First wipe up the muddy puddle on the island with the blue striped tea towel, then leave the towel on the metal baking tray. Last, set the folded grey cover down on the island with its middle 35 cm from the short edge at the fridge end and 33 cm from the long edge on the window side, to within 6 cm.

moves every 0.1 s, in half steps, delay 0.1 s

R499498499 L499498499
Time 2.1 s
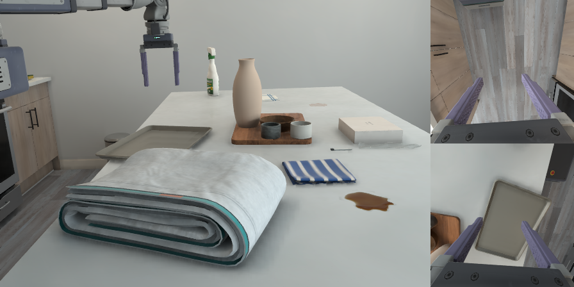C516 R456538549501600501400501503080e440475530 L291538634500600500400500503080e290475609

R523498498499510499500
R558498498499524496500
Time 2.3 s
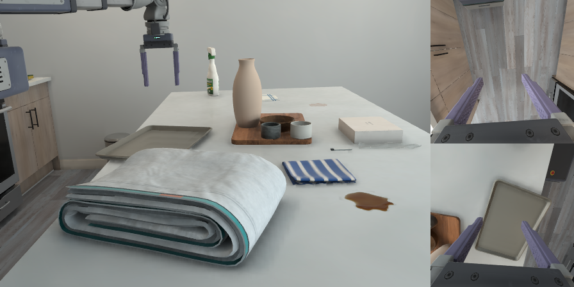C516 R456538549501600500400501503080e440475530 L291538634500600500400500503080e290475609

R586498496497536494500
R597498492497540494500
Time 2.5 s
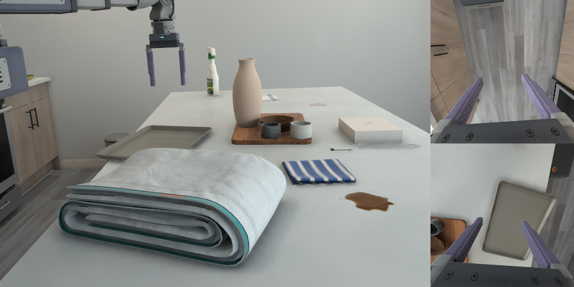C516 R463538549502600500401502513080e444475530 L291538634500600500400500503080e290475609

R598498488497540494500
R597496484497538494500
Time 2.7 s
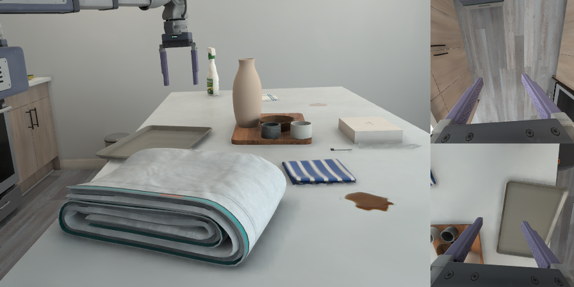C516 R473538548504600498404504527080e451475531 L291538634500600500400500503080e290475609

R597496481497538491500
R597496478497540491500
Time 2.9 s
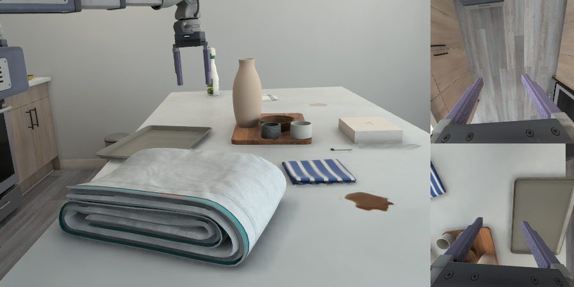C516 R483538546505600497408506539080e460475531 L291538634500600500400500503080e290475609

R597496475499540493500
R599496471497538494500
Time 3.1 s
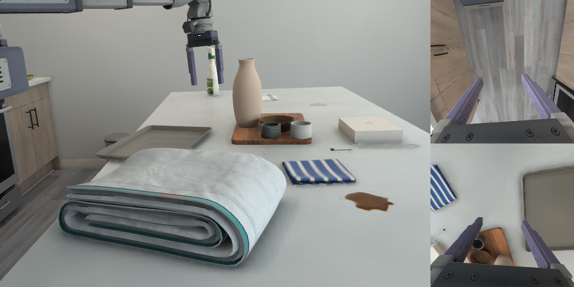C516 R493538544507600495415509552080e467475531 L291538634500600500400500503080e290475609

R600496467497538491500
R599496465497540491500
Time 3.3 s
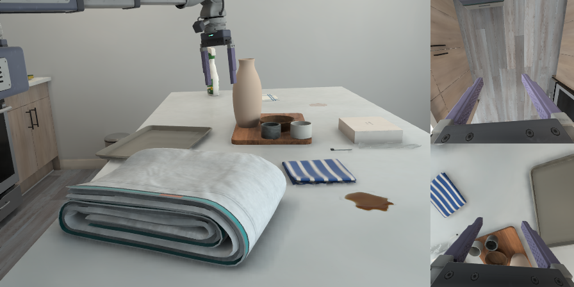C516 R503538542508599494422510562080e476475530 L291538634500600500400500503080e290475609

R596496462497540491500
R596494457497538491500
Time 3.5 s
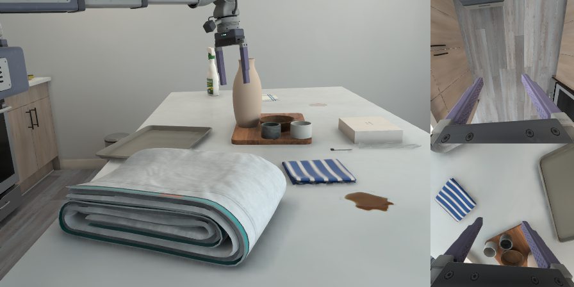C516 R513538538510599492432513572080e484475529 L291538634500600500400500503080e290475609

R596494454497538491500
R597494451497540491500
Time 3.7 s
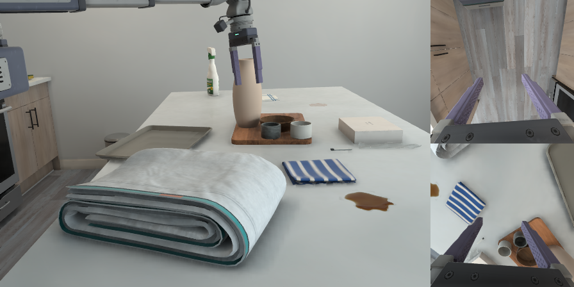C516 R522537534511599489442515580080e492475527 L291538634500600500400500503080e290475609

R595494447499540493500
R594494443497538491500
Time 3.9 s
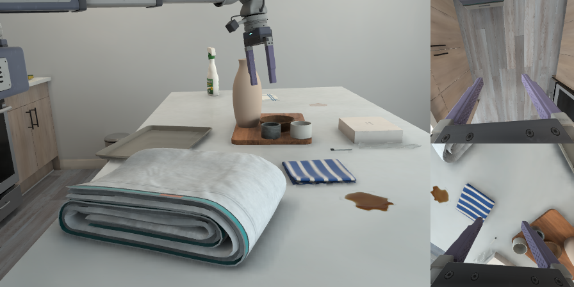C516 R532537529512598487455517587080e501475525 L291538634500600500400500503080e290475609

R594494440499538490500
R593494438499538490500
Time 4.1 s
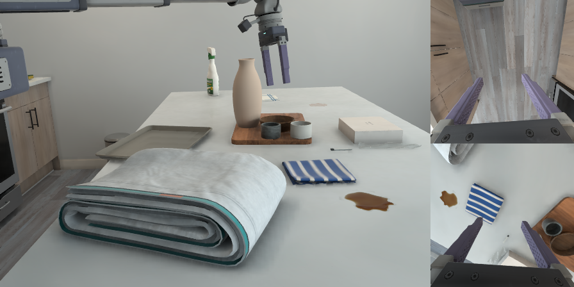C516 R542537523513598485467519593080e509475522 L291538634500600500400500503080e290475609

R592494434497538491500
R590492430497540491500
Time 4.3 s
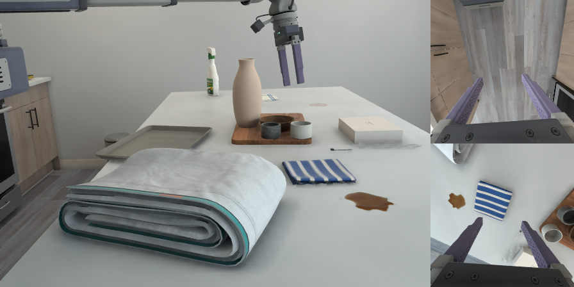C516 R551537517514598483480519596080e518475518 L291538634500600500400500503080e290475609

R567494446499530493500
R532494470
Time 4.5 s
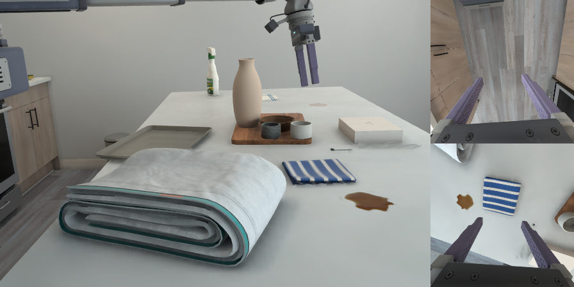C516 R560536510514597480494521598080e527475514 L291538634500600500400500503080e290475609

hold
R496494498499500499500
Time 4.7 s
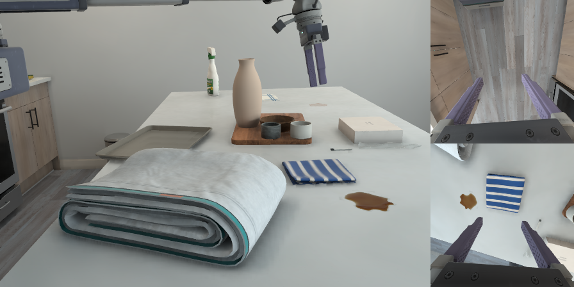C516 R563536508514597480497521598080e531475511 L291538634500600500400500503080e289475609

R496496501
hold
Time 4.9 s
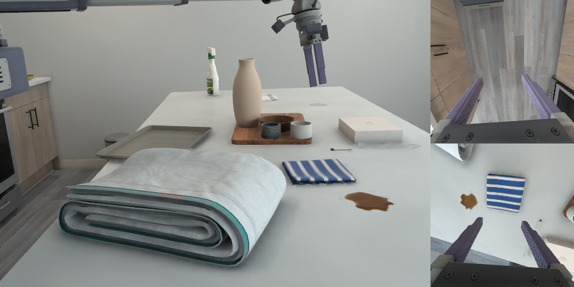C516 R563536508514597479497521598080e530475511 L291538634500600500400500503080e290475609

hold
hold
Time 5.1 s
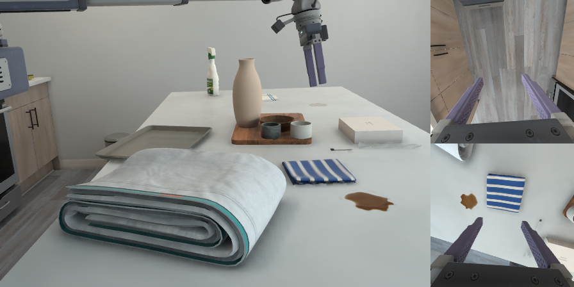C516 R562536508514597479497521598080e530475512 L291538634500600500400500503080e290475609

R496496498
hold
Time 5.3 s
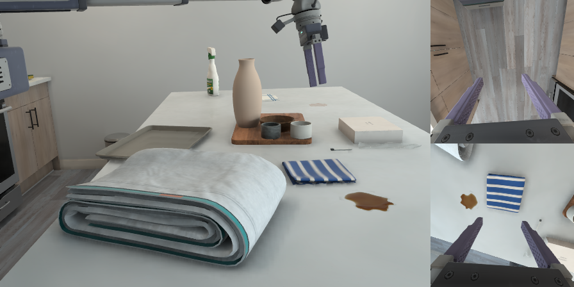C516 R562536508514597479497521598080e530475512 L291538634500600500400500503080e290475609

hold
R497496500
